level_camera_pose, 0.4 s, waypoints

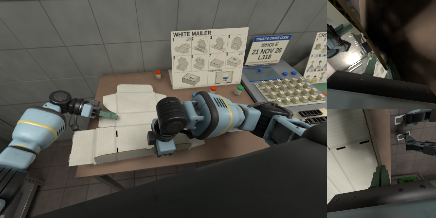R -24 484 191, -21 98 -4, 23 1 -97, 3. L -216 497 349, 90 43 -2, -32 69 65, 29. Base. Head -15 52. Camera 1367, 0 79 62, 100 0 0
R494621298479598496523501403003 L446624337590543498468569565029 B500500500 E500500

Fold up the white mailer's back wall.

R494621298480598496524501403000 L446624337590543498468569565016 B499500500
